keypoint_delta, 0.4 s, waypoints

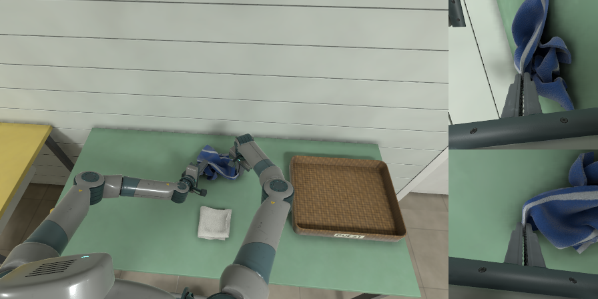R 57 1209 725, -4 100 4, -68 -6 73, 4. L -115 1153 745, 34 44 83, -17 90 -41, 3. Base. Camera 1228, -1 81 58, 100 2 0

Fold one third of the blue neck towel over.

R494446496497499501503500495 L495446509495523483495534484 B500500500
